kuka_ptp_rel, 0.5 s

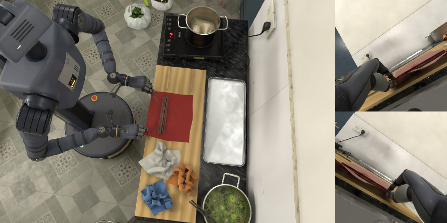R joints -25 18 -24 115 -85 -20 95, 434 -120 793, 74 15 -66, 66 5 75, 0, tips 14 38 125, 16 52 126, 7 45 63, -10 43 56, -22 42 50. L joints -3 35 -58 115 -75 -57 99, 428 98 796, 75 -11 -66, -66 0 -75, 0, tips 14 -38 125, 16 -52 126, 6 -45 62, -10 -43 56, -22 -42 51. Torso joints 680. Base. Camera 577 -389 2007, -4 30 -95, 99 14 1

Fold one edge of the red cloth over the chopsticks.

R: PTP_REL {A1 9.69, A2 8.95, A3 -7.16, A4 6.31, A5 38.56, A6 -14.97, A7 -27.84}
L: PTP_REL {A1 3.95, A2 0.57, A3 3.19, A4 6.71, A5 22.08, A6 -1.20, A7 -15.67}
